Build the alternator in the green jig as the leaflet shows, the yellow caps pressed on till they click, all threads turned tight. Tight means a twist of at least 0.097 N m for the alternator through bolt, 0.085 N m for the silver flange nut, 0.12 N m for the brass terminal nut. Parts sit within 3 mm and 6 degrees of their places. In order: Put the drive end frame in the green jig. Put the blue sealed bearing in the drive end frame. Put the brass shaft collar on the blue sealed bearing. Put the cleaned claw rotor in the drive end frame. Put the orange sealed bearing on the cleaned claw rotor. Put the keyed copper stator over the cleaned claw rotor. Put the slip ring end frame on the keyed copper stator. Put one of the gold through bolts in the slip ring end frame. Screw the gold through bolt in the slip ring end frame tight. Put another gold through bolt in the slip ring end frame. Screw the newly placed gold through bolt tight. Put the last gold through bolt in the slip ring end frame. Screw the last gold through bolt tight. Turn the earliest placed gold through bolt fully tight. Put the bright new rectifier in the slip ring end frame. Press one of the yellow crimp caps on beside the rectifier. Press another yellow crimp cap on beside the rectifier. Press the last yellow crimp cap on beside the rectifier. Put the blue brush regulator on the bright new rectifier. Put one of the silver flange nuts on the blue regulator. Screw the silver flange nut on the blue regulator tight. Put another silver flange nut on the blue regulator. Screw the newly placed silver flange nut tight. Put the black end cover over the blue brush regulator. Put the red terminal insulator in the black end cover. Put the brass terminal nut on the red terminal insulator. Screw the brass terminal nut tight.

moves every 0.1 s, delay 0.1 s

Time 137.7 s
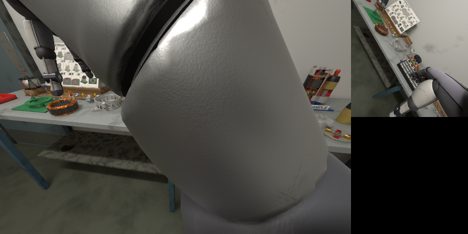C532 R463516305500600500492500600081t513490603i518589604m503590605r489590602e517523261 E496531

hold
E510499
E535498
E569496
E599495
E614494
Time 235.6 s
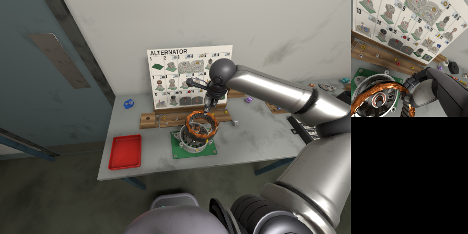C555 R535606331482591462540542581011t512525604i519548605m505550605r492536547e596561285 E494554

R498504500e500501501
Re501500499
R499497499
hold
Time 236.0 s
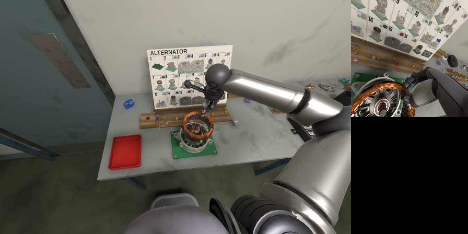C555 R534610331479591464548542577011t512525604i521548605m505550605r492536547e595562286 E494554

R499497499498500501500
R499497499498500502500
hold
R499496498498500502500
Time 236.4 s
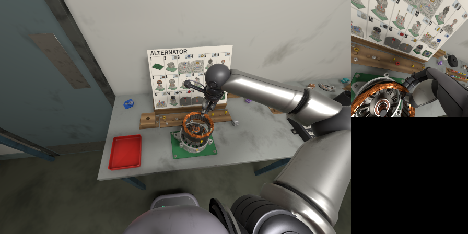C555 R534610332479591463548542577011t512525604i521548605m505550605r492536547e595562286 E494554

hold
hold
hold
hold
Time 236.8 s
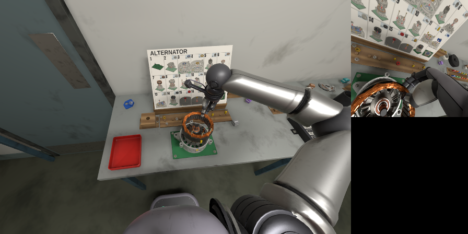C555 R534610331478590463547543577011t512525604i521548605m505550605r491536547e595562286 E494554

hold
R499496498
hold
Ri495480490m499482490
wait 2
R499497499501501500500
R498497500503502498500
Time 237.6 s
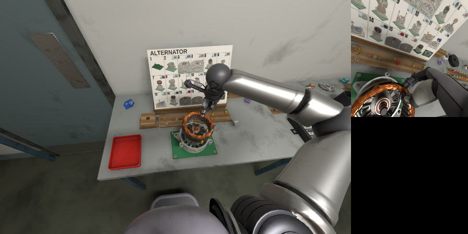C555 R534610331478590463547543577011t512525604i520547605m507550605r492536547e595562286 E494554

R498499499505502497500t507535482i496481490
R497502499505502496500
R497508497505501497500
R497513497505501497500
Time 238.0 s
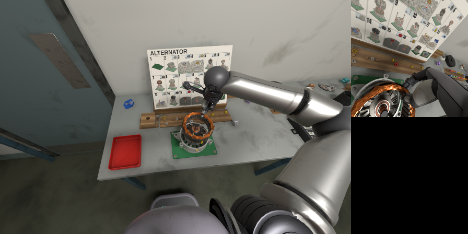C555 R534610331480593469550537578011t512525604i519547605m507550605r492536547e595562286 E494554

R498517496504500497500
R498517497503500498500
R498515497
R498512498501500500500
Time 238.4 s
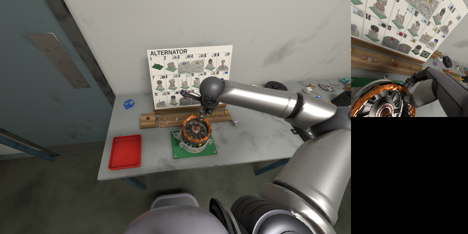C555 R533616331484595475552530580011t512525604i519547605m507550605r492536547e595563287 E494554

R499507498500500500500t508535482
hold
hold
hold
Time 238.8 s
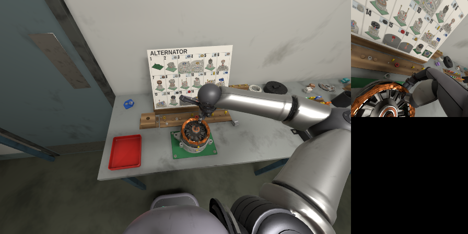C555 R533620331485596476552528581011t513525605i519547605m507550605r492536547e595564287 E494554

hold
R499497498
R499499499499501499500
R499500499499502499500
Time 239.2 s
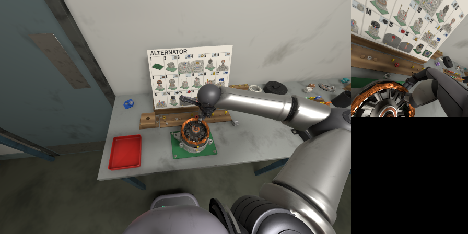C555 R533620331485596476552528581011t513525605i519547605m507550605r492536547e595564287 E494554

R499501499
R499501499
R499500498
R499500498
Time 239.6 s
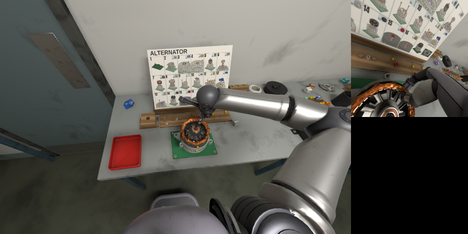C555 R533622331486596477554527580011t513525605i519547605m507550605r492536547e594564288 E494554

R499500498
R499500498
hold
hold
Ri497481491m497481489
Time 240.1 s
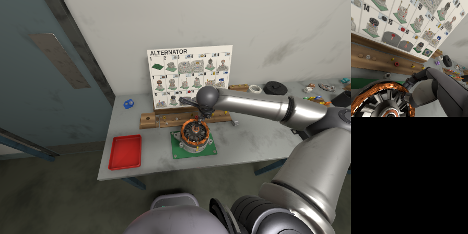C555 R533623331486596477554527580011t513525605i519548605m507550605r492536547e594564288 E494554

R498497498
R498496498500499500500
R498494498m499483490
hold
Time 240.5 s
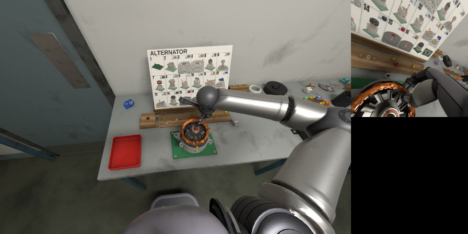C555 R533623331486596477553527580011t513525604i520548605m504550605r492536547e594564288 E494554

R498495498500499500500
R499497498
R499499498
R499500498499500501500
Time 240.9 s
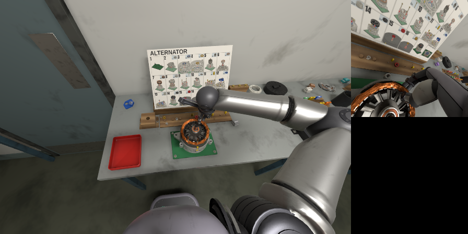C555 R533622331487597478553526581011t514525604i520548605m506550605r492536547e594564288 E494554

R499501498
R499501498
hold
R499497499t505534483
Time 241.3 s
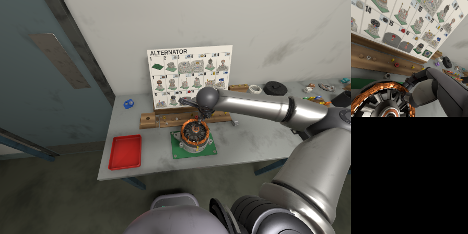C555 R533623331486597479552526581011t514525604i520548605m506550605r492536547e594564287 E494554

R499497498
hold
hold
hold
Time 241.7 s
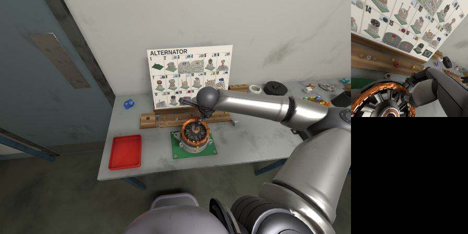C555 R533622331486597478552526581011t514525604i520548605m506550605r492536547e594564287 E494554

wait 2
R498496498
R498494498500500501500
R498493497501499501500
R499492497
hold
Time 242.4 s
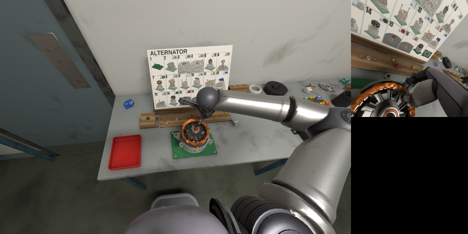C555 R533622331486597479552525582011t514525604i520548605m506550605r492536547e594564287 E494554

R499496498
R499499499499500501500
R499500499t504534483m499483491
R499501498
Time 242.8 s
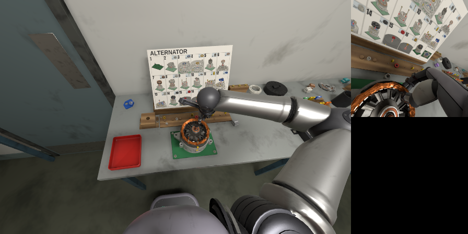C555 R533622331486597480552524582011t514525604i520548605m506550605r492536547e595564287 E494554

R499501498499500501500
Ri496481490m502485493
R498499498
hold
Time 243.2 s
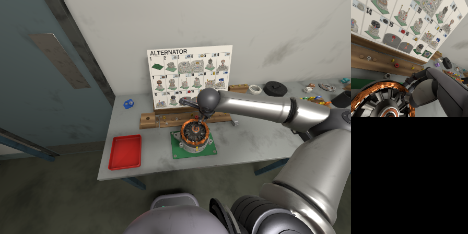C555 R533622331486597480551524582010t513525604i520548605m500549604r492536547e595564287 E494554

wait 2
R498497498499499501500t503534483i495481490
R497496498500497501500
R497494498
R497494498500497501500
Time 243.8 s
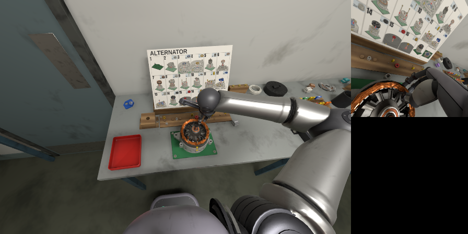C555 R533622331486597480551524583010t513525604i521547605m500548605r492536547e595564286 E494554

R498495498500498501500
R498498498i495481490m504485491
R499499498
R499500498
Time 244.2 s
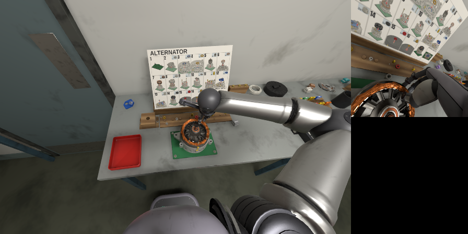C555 R533622331486597481548523584010t513525604i521547605m501549605r492536547e595564286 E494554

R499501498
R499501498
hold
R499496498
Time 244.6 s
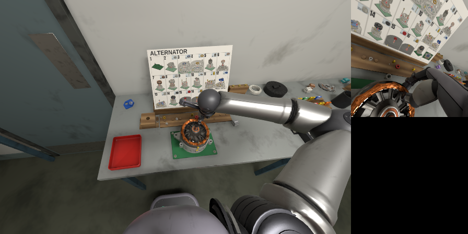C555 R533622331486597481548523584011t512525604i520547605m508550605r492536547e595564286 E494554

R498496498
hold
hold
hold
hold
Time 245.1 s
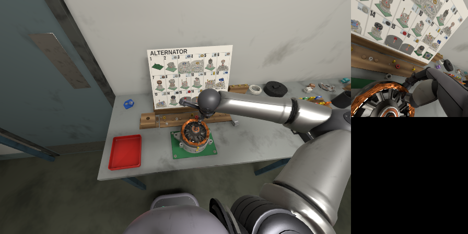C555 R533622331486597481548524584011t512525604i520547605m508550605r491536547e595564286 E494554

R499499498501499500500t502522492i497488495m497490496
Rt500504499i500498499m499498499
Rt500499500i500501500m500501500
R499499498499500500500t500497500i500502500m501503500
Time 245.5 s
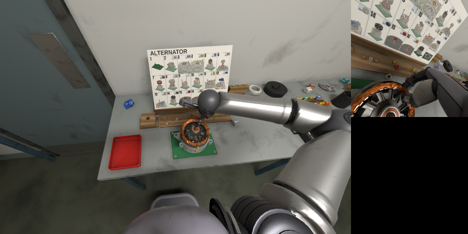C555 R533622331486597482548522585012t512524605i520549605m507550605r492536547e596564286 E494554

Rt500496500i500503500m501504500
Rt500495500i500505500m501505500r500499501
Rt500498500i500506500m499505500r500499504
Rm498503500
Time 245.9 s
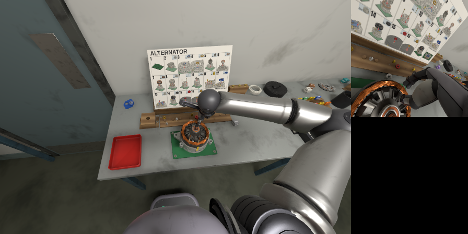C555 R533622331486597482548523585021t512520605i521553605m509555605r492535547e596564286 E494554

Rt500502500i499502500m497501500r500499505
Rr500499505
hold
Rr500500503
